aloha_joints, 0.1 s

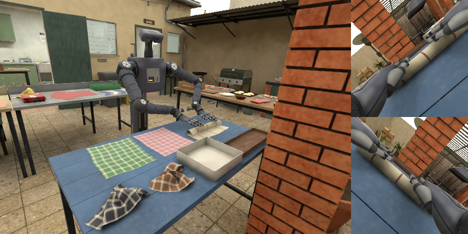R joints 50 8 -102 91 -19 -75 97, 494 107 1, 46 11 -88, 86 21 47, 30, tips 55 104 74, 26 143 96, 4 153 102, -18 145 98, -39 121 88. L joints 30 68 -80 111 -40 -40 111, 488 288 0, 46 -6 -88, -87 13 -47, 30, tips 56 -104 74, 27 -144 97, 4 -153 102, -17 -145 97, -40 -123 85. Torso joints 723. Base. Camera 1330 -852 529, -70 64 -32, 67 74 4
[0.526, 1.181, -1.393, 1.933, -0.690, -0.702, 1.933, 0.31, 0.056, -0.104, 0.074, 0.027, -0.144, 0.097, 0.004, -0.153, 0.102, -0.017, -0.145, 0.097, -0.040, -0.123, 0.085, 0.869, 0.133, -1.778, 1.591, -0.329, -1.310, 1.701, 0.31, 0.055, 0.104, 0.074, 0.026, 0.143, 0.096, 0.004, 0.153, 0.102, -0.018, 0.145, 0.098, -0.039, 0.121, 0.088, 0.723, 0.000, 0.000, 0.000]

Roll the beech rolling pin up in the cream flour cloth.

[0.522, 1.176, -1.392, 1.925, -0.698, -0.701, 1.939, 0.31, 0.056, -0.104, 0.074, 0.027, -0.144, 0.097, 0.004, -0.152, 0.102, -0.017, -0.145, 0.097, -0.040, -0.122, 0.085, 0.865, 0.132, -1.779, 1.584, -0.332, -1.306, 1.704, 0.31, 0.055, 0.104, 0.074, 0.026, 0.144, 0.096, 0.004, 0.153, 0.102, -0.018, 0.145, 0.098, -0.040, 0.123, 0.084, 0.723, 0.000, 0.000, 0.000]
